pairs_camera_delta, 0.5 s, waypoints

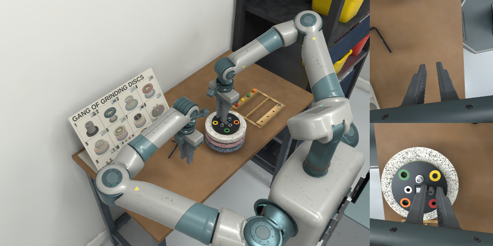R 156 -26 1585, 1 68 74, -63 -56 53, 20. L 7 132 1418, 2 68 73, 72 50 -49, 22. Base. Camera 1275, -2 -68 -73

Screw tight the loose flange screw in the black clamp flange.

R: position x=+1 y=+0 z=+0 rotation rx=-0.6 ry=-24.5 rz=-27.1 | L: position x=+0 y=+0 z=+0 | base forward=+0 left=+0 turn_left=+0.0
